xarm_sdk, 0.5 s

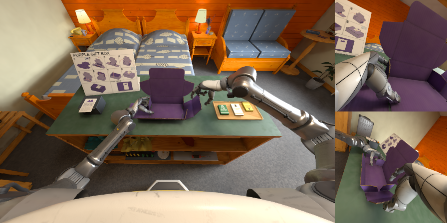R 581 -184 163, 1 19 -98, 58 80 15, 43, tips 12 9 134, 25 92 135, 6 44 69, -11 71 125. L 648 108 34, 24 -82 -51, -96 -14 -23, 65, tips 10 0 135, 15 -115 133, 7 -47 79, -11 -44 70. Base. Head 0 52. Camera 142 -3 629, 61 0 -80, 0 -100 0
right.set_servo_cartesian([580.8, -184.5, 163.5, 171.1, -6.0, 144.7])
right.set_gripper_position(349)
right.move_thumb(11.8, 9.1, 134.1)
right.move_index(24.8, 92.1, 135.2)
right.move_middle(6.0, 43.7, 69.2)
right.move_ring(-11.4, 70.8, 124.8)
left.set_servo_cartesian([647.9, 107.5, 33.5, -155.4, -55.7, -102.5])
left.set_gripper_position(532)
left.move_thumb(10.2, 0.2, 134.7)
left.move_index(15.2, -114.8, 132.9)
left.move_middle(6.9, -47.1, 79.2)
left.move_ring(-10.8, -43.9, 69.7)
base.move(0.0, 0.0, 0.0)
head.move(-0.1, 52.1)

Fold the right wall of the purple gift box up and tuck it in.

right.set_servo_cartesian([554.3, -236.6, 150.1, 168.3, -15.4, 126.5])
right.move_thumb(12.3, 9.1, 134.1)
right.move_middle(6.0, 43.6, 69.2)
right.move_ring(-11.3, 78.4, 130.9)
left.set_servo_cartesian([647.6, 106.1, 23.1, -152.4, -54.5, -104.8])
left.set_gripper_position(557)
left.move_thumb(8.8, 5.4, 133.6)
left.move_index(16.7, -111.2, 134.2)
left.move_middle(6.9, -47.1, 79.4)
left.move_ring(-10.8, -43.9, 69.8)
base.move(0.2, 0.0, 0.0)
